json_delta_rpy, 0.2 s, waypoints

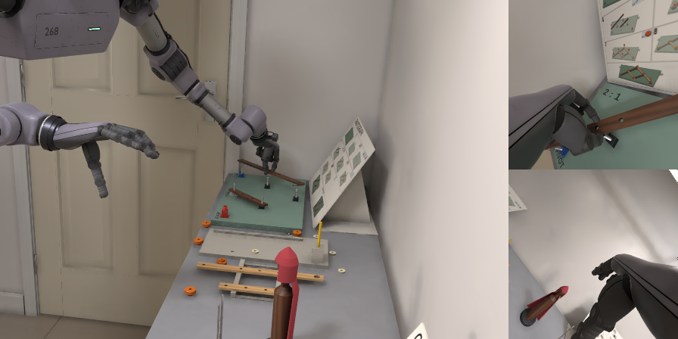R 351 -149 346, 70 8 -71, 60 48 64, 96, tips 15 -12 123, 26 105 124, 5 106 125, -16 106 122, -40 102 103. L 201 758 81, 0 1 -100, -4 -100 -1, 7, tips 14 -31 124, 22 -61 125, 5 -45 63, -12 -43 55, -28 -40 51. Base. Camera 1010 -917 690, -44 84 -31, 88 48 6

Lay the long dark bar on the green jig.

{"right": {"position": {"x": -0.1, "y": -0.4, "z": 0.0}, "index": {"index_x": 0.0, "index_y": -0.1, "index_z": 0.0}, "middle": {"middle_x": 0.0, "middle_y": -0.1, "middle_z": 0.0}, "ring": {"ring_x": 0.0, "ring_y": -0.1, "ring_z": 0.0}}, "left": {"position": {"x": 0.3, "y": -7.5, "z": -8.6}, "rotation": {"roll": 0.0, "pitch": 0.0, "yaw": -1.4}, "grip": 0.00, "thumb": {"thumb_x": 5.0, "thumb_y": -21.2, "thumb_z": -7.1}, "index": {"index_x": -2.0, "index_y": 20.3, "index_z": -8.3}, "middle": {"middle_x": 0.0, "middle_y": 0.0, "middle_z": -0.1}, "ring": {"ring_x": 0.2, "ring_y": -0.1, "ring_z": 0.0}, "little": {"little_x": 0.4, "little_y": 0.8, "little_z": 0.6}}, "base": {"forward": -0.1, "left": 0.1, "turn_left": 0.0}}
